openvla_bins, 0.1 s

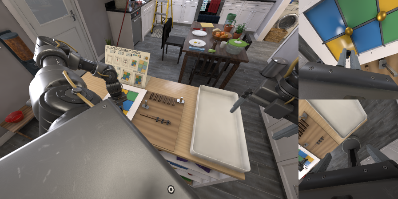R 319 66 351, 0 64 77, 67 57 -48, 110. L -201 60 814, 0 65 76, 84 -42 35, 13. Base. Head 48 50. Camera 1616, 0 -64 -77

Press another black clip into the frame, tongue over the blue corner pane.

128 128 128 128 128 128 255 114 126 129 128 119 117 0 128 128 128 128 128
